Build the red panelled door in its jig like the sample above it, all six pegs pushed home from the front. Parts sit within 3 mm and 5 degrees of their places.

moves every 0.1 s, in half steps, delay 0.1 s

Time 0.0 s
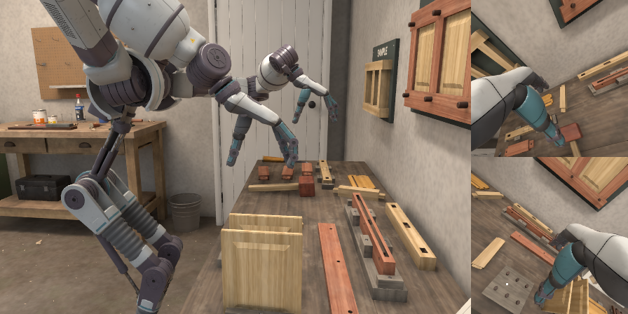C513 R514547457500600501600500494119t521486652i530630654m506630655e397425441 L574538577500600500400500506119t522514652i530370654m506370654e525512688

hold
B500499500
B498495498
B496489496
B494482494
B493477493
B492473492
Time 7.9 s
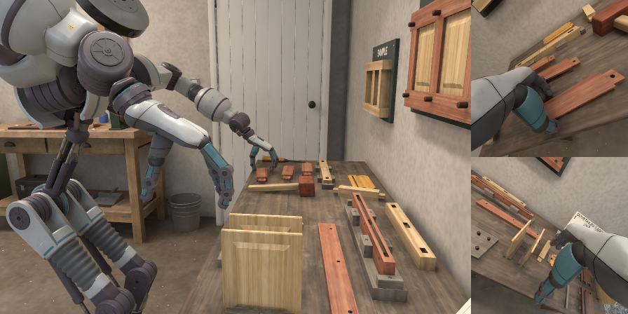C513 R477547396500600500599500483119t521486652i530630654m506630655e359425393 L531608671500600500400500505063t521485654i534401655m509401655e413494705

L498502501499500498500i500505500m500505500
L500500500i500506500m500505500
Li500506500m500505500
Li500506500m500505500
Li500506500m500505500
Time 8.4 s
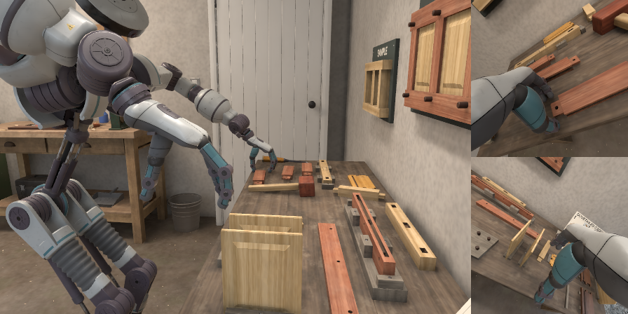C513 R477547396500600500599500483119t521486652i530630654m506630655e359425393 L531609671500600500400500505056t521485654i534410655m509409654e413495705

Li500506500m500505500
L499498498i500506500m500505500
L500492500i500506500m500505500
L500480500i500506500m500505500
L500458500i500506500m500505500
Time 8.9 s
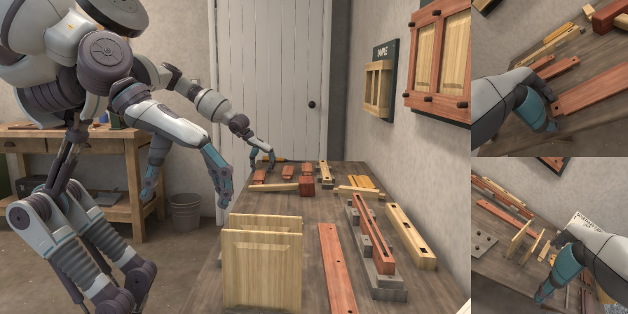C513 R477547396500600500599500483119t521486652i530630654m506630655e359425393 L531608671501600500400501505047t521486654i534420655m509417655e413494705

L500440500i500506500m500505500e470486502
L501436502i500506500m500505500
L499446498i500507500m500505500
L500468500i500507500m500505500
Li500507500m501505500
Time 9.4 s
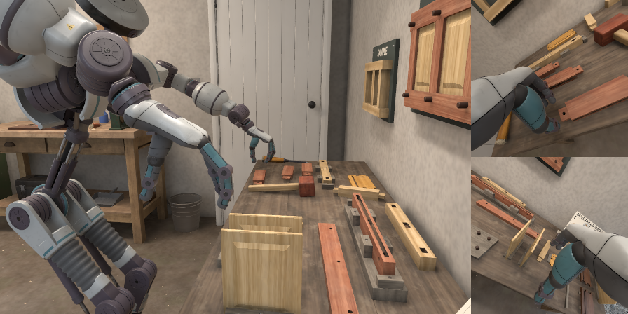C513 R477547396501600501599500483119t521486652i530630654m506630655e359425393 L531596671501600500400501505039t521486654i534428655m509424655e408491706

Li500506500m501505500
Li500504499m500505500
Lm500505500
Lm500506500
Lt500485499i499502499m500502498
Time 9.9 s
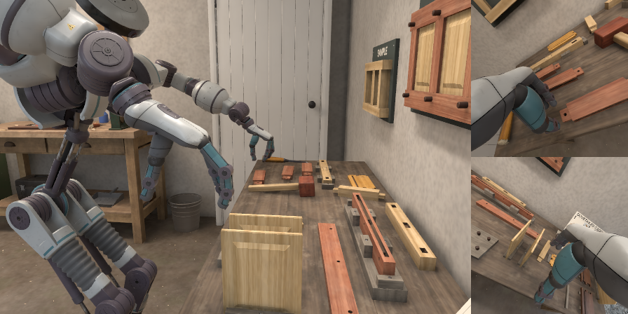C513 R477547396500600500599500483119t521486652i530630654m506630655e359425393 L531594671500600500400500505031t521486654i534436654m509432655e407491706

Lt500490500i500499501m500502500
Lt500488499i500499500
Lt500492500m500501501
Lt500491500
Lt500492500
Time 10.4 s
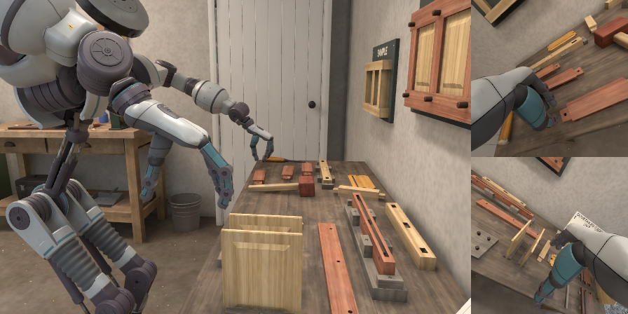C513 R477547396500600500599500483119t521486652i530630654m506630655e359425393 L531594671500600500400500505015t522471653i533436654m509435655e407491706

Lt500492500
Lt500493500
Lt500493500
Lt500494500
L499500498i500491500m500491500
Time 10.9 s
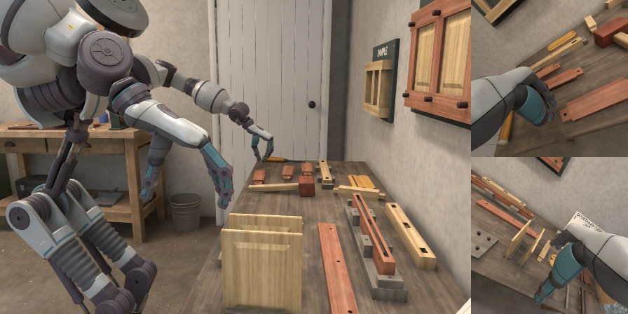C513 R477547396500600500599500483119t521486652i530630654m506630655e359425393 L531594671500600500400500505004t522460653i534436654m509435655e407491706

L496502491500502500500t500502500i500488500m500488500
L494504481t500507500i500488500m500486500
L490506465500504500500t500510500i500487501m500488500
L487506453500504500500t500511500i500488501m500488500
L484508448500506500500t500511500i500487500m500488500
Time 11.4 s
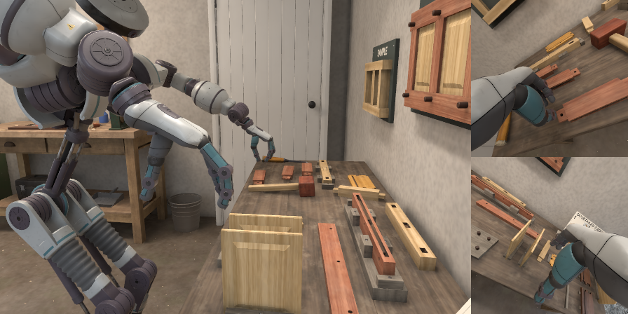C513 R477547396500600500599500483119t521486652i530630654m506630655e359425393 L530595668500600500400500507021t522463653i534422654m509421654e407491706

L485508450t500512500i500488500m500488500
L488508457500504500500t500512500i500488500m500489500
L491506465500504500500t500512500i500489500m500489500
L494506475
L494504481i500496500
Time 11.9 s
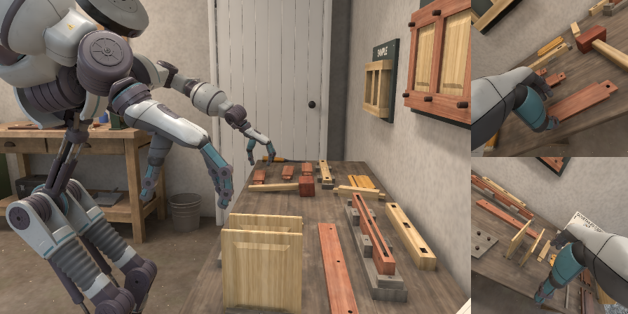C513 R477547396500600500599500483119t521486652i530630654m506630655e359425393 L527597656501600500401501511057t522480653i534403655m509403655e409492706

L494502485
L495502487500502500500
L496502491
L499502494
hold
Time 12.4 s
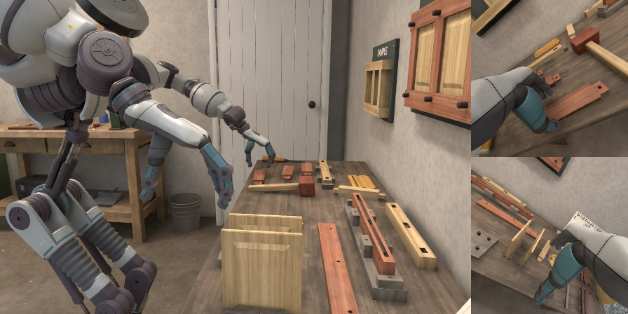C513 R477547396500600500599500483119t521486652i530630654m506630655e359425393 L525598652501600500401501512065t522485653i534399655m509399654e410492706

hold
L500500500
hold
L500504500
L500520500
L501538502
L503552501
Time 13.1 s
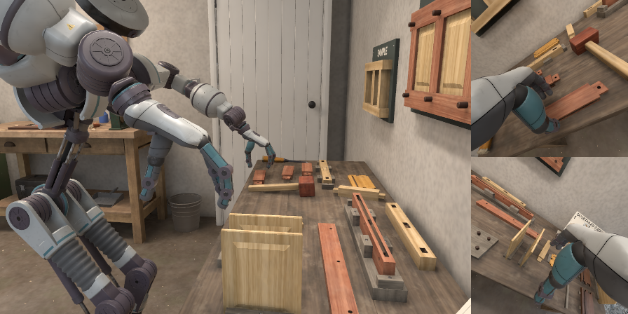C513 R477547396501600500599500483119t521486652i530630654m506630655e359425393 L525599652501600500401501512065t522485653i534399655m509399654e410493706

L502550499500502500500t500496500i500502500m500503500
L500536500t500494500i500505500m500505500
L500518500t500494500m500505500
L500506500t500495500i500505500m500505500
Lt500496500i500505500m500505500
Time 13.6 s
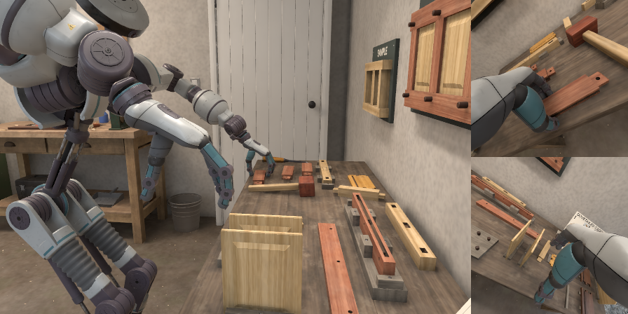C513 R477547396500600500599500483119t521486652i530630654m506630655e359425393 L526609652500600500401500513056t522480653i534404655m509404655e415496705

Li500506500m500505500
Lt500497500i500506500m500505500
Lt500496500i500506500m500505500
Lt500501500i500500499m500505500
Lt500493499i500504499m500503499
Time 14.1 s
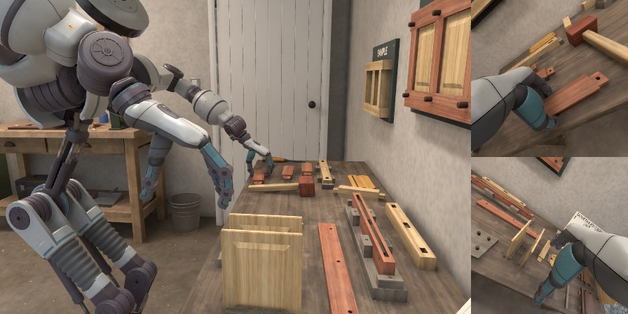C513 R477547396500600500599500483119t521486652i530630654m506630655e359425393 L526609652500600500401500513047t522477653i534410655m509410655e415496705

L500498500t501483497i499508498m499506498
L500490500t502472494i499513498m499510496
L500474500
L500452500t502474494i499514497m500512496e475490502
L499436498
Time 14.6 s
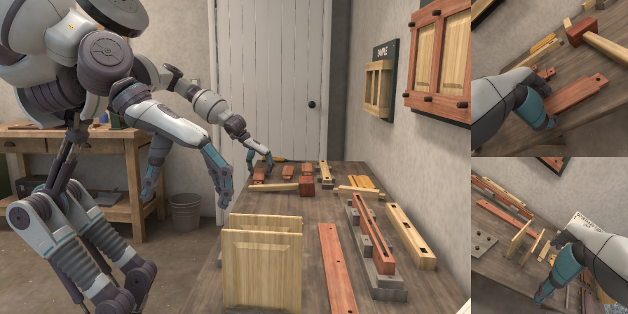C513 R477547396500600500599500483119t521486652i530630654m506630655e359425393 L526607652500600500401500513043t522475653i534411655m509411654e414495705

L498436501
L498450501i498514497
L500474500
hold
hold
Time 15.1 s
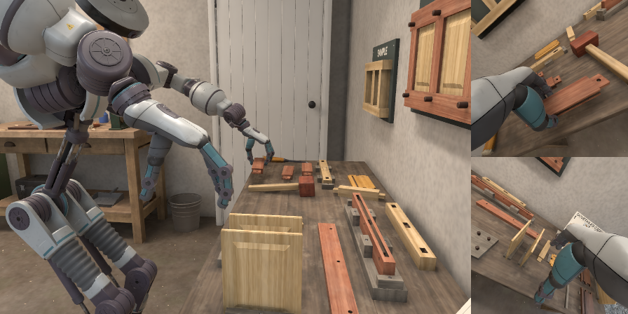C513 R477547396501600500599500483119t521486652i530630654m506630655e359425393 L525594652501600500401500513043t521475653i534411655m509411654e408492706

hold
hold
L504494483501502497500
L507490465503506497500
L513484434504514494500
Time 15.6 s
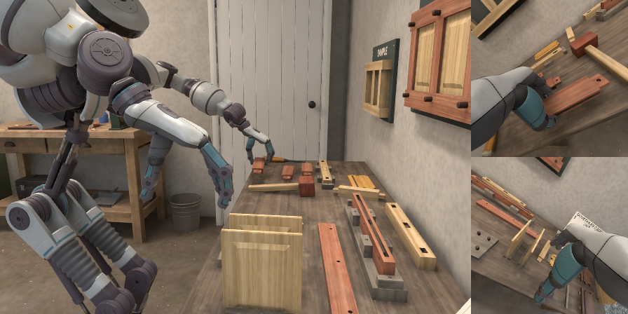C513 R477547396501600500599500483119t521486652i530630654m506630655e359425393 L526594649502600501401502514043t521475653i534411655m509411654e410493706

L518480414508518492500
L519476396509522490500
L521474391511524489500
L520474387511524489500
L520474387509524490500
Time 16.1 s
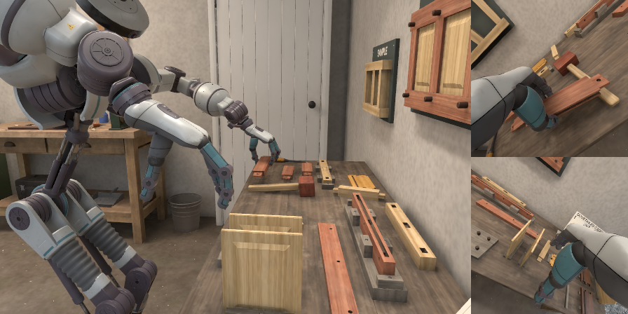C513 R477547396500600500599500483119t521486652i530630654m506630655e359425393 L531589627510599507405507531043t521475653i534411655m509411654e419498705

L520474389509524490500
L521474391509524490500
L520474389510522487500e584542473
L520474389510522487500
L520474389511522485500
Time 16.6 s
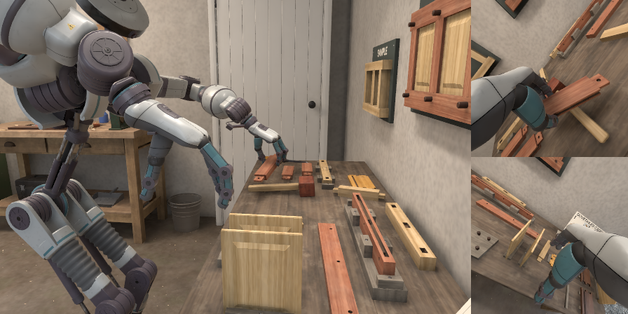C513 R477547396500600500599500483119t521486652i530630654m506630655e359425393 L537581596523596514416513552043t521475653i534411655m509411654e442511698

L518478390511522485500
L518474390510522483500
L518474390510522483500e590536446
L518476390510522483500
L520476389511522485500
